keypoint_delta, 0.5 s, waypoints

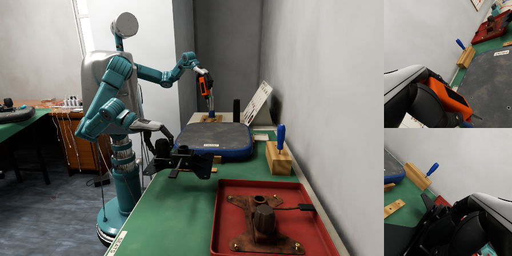R -121 322 739, 34 94 -7, 92 -35 -17, 48, tips 15 11 124, 24 74 125, 6 74 126. L 67 200 1334, 13 98 -12, -71 17 69, 36, tips 16 -22 124, 21 -73 126, 4 -74 125. Base. Camera 492, -2 32 95, 100 5 0

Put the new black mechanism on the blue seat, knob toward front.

R577489604519493513484502576t502532494i498484496m500484494 L499499501511497489490502510t503470490i499522494m500508498 B500500500
